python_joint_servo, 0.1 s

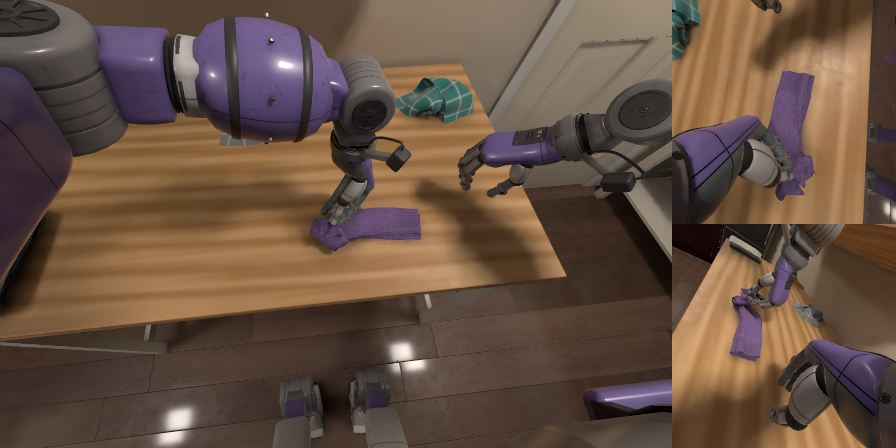R joints 123 83 -123 110 111 -36 -48, 412 -301 877, 0 0 -100, 53 84 0, 29, tips 15 25 124, 21 69 125, 4 69 125, -12 70 121. L joints 108 8 -104 91 86 -81 35, 377 -29 864, -46 52 -72, -48 54 69, 0, tips 15 -43 125, 22 -55 125, 4 -50 126, -13 -48 122. Torso joints 438. Base. Head -6 63. Camera 146 -6 1301, 45 -4 -89, -10 -100 0
right.servo_j([2.143, 1.445, -2.151, 1.925, 1.941, -0.629, -0.841])
right.gripper.move(0.029)
right.move_thumb(0.015, 0.025, 0.124)
right.move_index(0.021, 0.069, 0.125)
right.move_middle(0.004, 0.069, 0.125)
right.move_ring(-0.012, 0.070, 0.121)
left.servo_j([1.882, 0.142, -1.817, 1.584, 1.503, -1.412, 0.613])
left.gripper.move(0.000)
left.move_thumb(0.015, -0.043, 0.125)
left.move_index(0.022, -0.055, 0.125)
left.move_middle(0.004, -0.050, 0.126)
left.move_ring(-0.013, -0.048, 0.122)
torso.move(0.438)
base.move(0.000, 0.000, 0.000)
head.move(-0.098, 1.100)

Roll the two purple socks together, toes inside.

right.servo_j([2.143, 1.445, -2.151, 1.924, 1.942, -0.629, -0.842])
right.move_middle(0.004, 0.070, 0.125)
left.servo_j([1.877, 0.138, -1.816, 1.571, 1.501, -1.404, 0.596])
left.move_thumb(0.017, -0.065, 0.115)
left.move_index(0.021, -0.045, 0.121)
left.move_middle(0.005, -0.043, 0.122)
left.move_ring(-0.013, -0.047, 0.121)
head.move(-0.098, 1.098)
